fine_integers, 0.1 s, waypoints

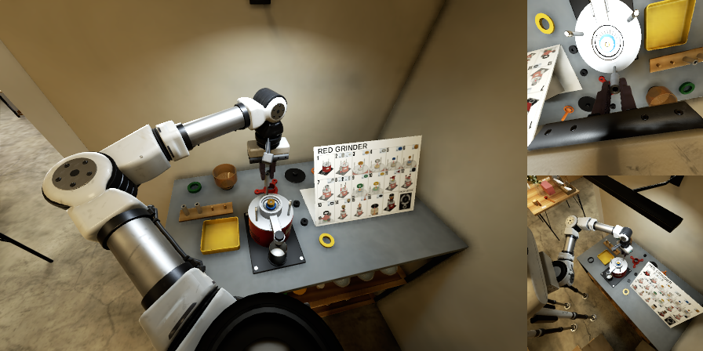R 680 22 227, 0 1 -100, -26 97 1, 17. Base. Head 4 44. Camera 252 5 633, 72 5 -69, 6 -100 0
67996,2192,22694,-4122,31108,153,1680,0,0,0,648,7614

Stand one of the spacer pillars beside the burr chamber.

67976,2283,19465,-4122,31211,-8,38,51,28,-2,508,7632
